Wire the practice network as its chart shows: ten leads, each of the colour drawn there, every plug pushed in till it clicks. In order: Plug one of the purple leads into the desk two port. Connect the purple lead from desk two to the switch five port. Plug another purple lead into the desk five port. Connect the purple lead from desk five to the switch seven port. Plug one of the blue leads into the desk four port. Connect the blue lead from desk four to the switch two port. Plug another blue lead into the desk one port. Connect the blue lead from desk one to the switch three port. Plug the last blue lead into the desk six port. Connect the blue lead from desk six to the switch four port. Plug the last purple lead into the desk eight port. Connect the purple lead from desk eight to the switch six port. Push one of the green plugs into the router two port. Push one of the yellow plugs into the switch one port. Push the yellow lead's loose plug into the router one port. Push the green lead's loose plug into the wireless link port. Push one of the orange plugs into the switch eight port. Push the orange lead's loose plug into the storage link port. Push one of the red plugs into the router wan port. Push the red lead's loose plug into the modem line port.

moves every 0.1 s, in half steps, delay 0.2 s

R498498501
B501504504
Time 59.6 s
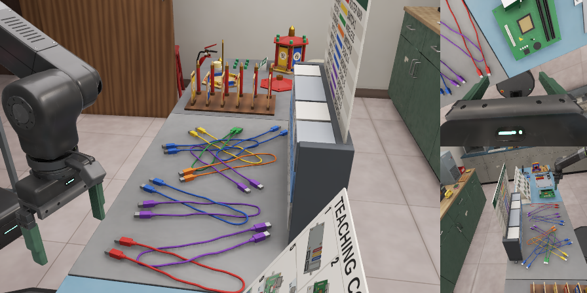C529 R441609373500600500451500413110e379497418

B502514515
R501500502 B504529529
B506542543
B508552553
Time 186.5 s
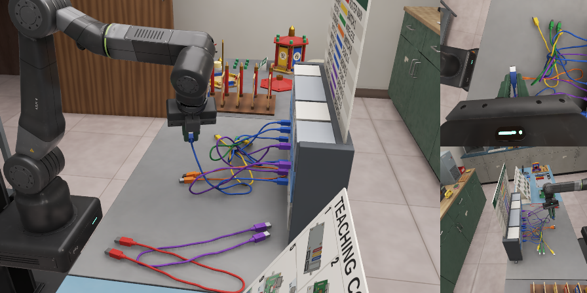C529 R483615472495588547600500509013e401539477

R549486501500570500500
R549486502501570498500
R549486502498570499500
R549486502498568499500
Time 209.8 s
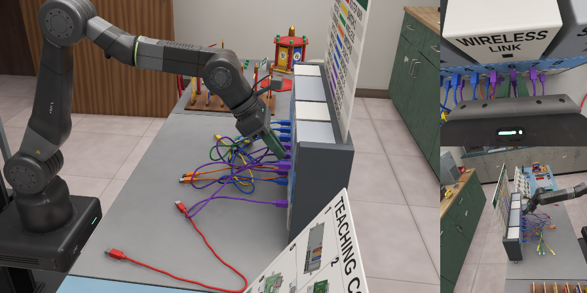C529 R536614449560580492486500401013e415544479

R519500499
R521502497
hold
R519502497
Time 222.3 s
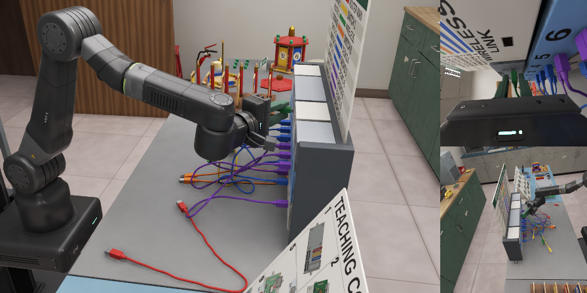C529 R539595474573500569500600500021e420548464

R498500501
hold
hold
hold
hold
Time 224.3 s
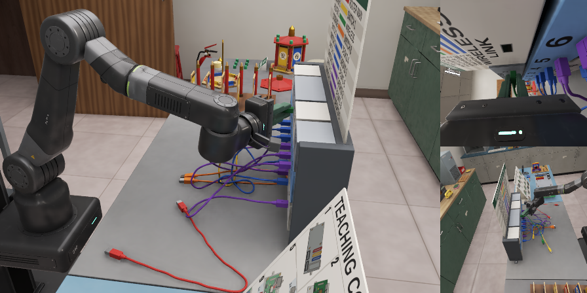C529 R541595474571500571500600500011e422550463

hold
R518502501
R514502502
R508502502
R503502503
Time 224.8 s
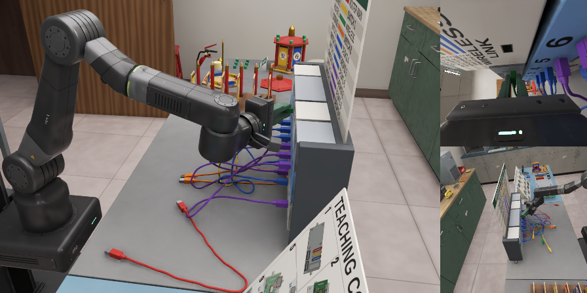C529 R541595474571500571500600500011e422550463

R499500502
R497500503
hold
hold
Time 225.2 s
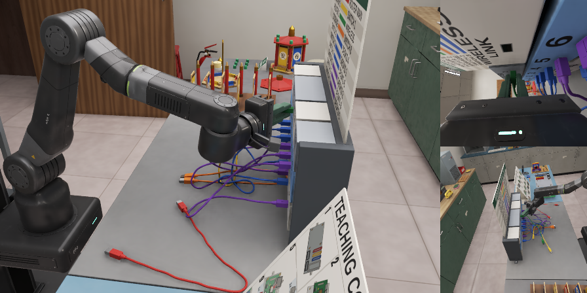C529 R541595474571500570500600500011e422549463

hold
R498498501500500500500
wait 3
R498498501
hold
hold
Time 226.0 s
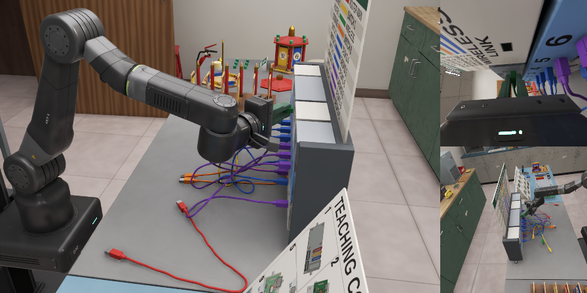C529 R541595474572500570501600500011e421549463

hold
R498498501500500500516
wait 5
R496498499
R485500488
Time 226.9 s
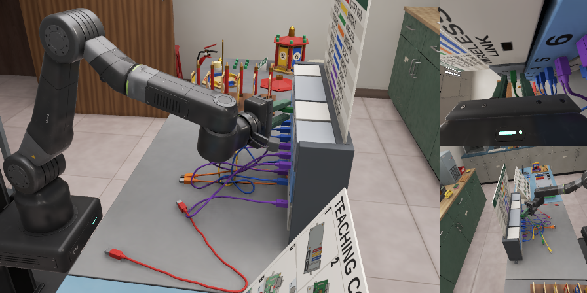C529 R540595474572500570501600500027e421549463

R471494478
R453474467
R445454465
R449438481496498501500
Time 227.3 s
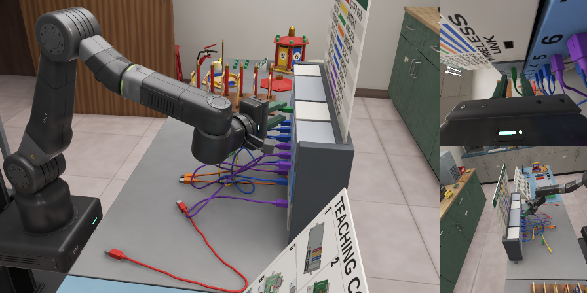C529 R535593470572500570501600500027e417547463

R462436504489496503500
R475454524469494506500
R485478533450488510500
R490494537441484511500
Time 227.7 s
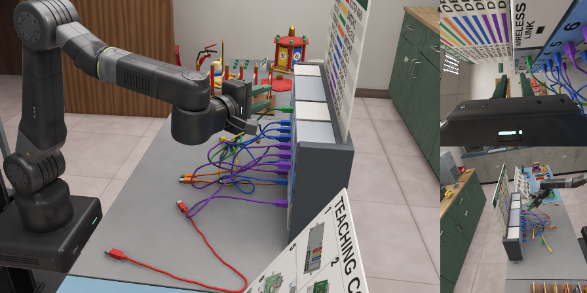C529 R527582468570505571499600494027e409543465

R493500533438482515500
R494502531437482519500
R494504531437482519500
R494504530440478517500
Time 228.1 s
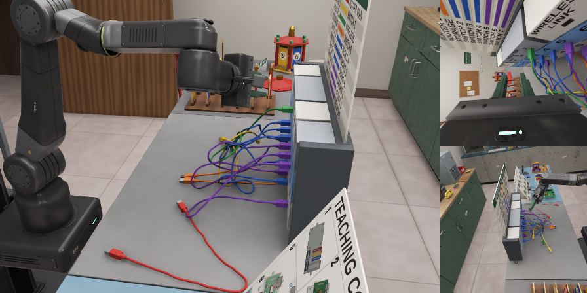C529 R525581475560542568493587452027e405541472

R497506528444472518500
R498508524448464517500
R498508522451456512500
R497506520452452508500
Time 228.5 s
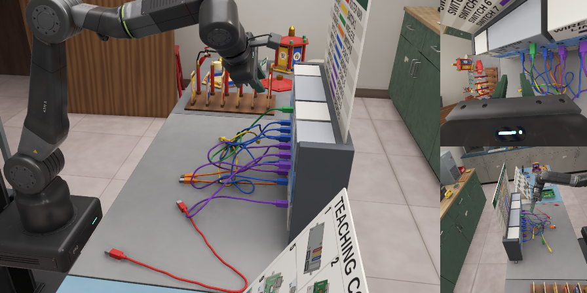C529 R525582481541575552496558419027e410542477

R497506520453452506500
R496506522453452504500
R496506522454452500500
R496508522453452496500
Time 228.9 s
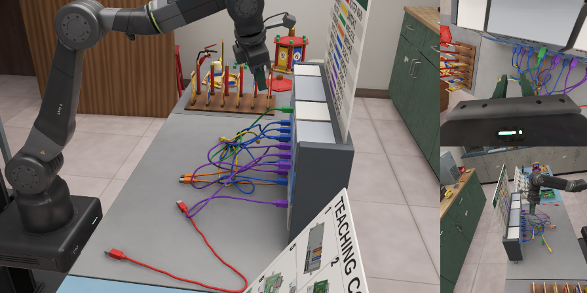C529 R525584486520592532524527407027e421547482

R496508522454450492500
R496508524460446494500
R496510524468444498500
R498514524475440502500
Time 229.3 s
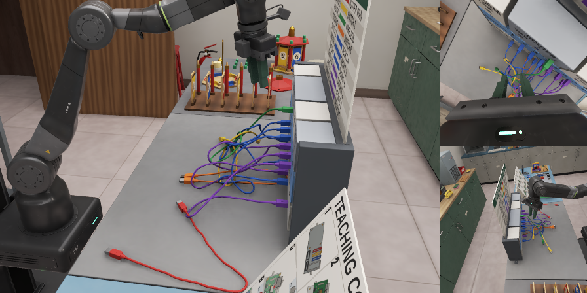C529 R524586491516598506558495418027e424549490

R498514524480438507500
R496514524483436510500
R497518526483436508500
R496526524484436506500
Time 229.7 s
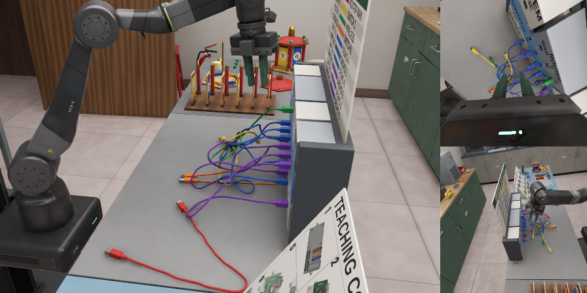C529 R524589496514599495587486453027e425550495

R495538526485440502500
R496564522492462500500
R497580520
R497570510500498500500
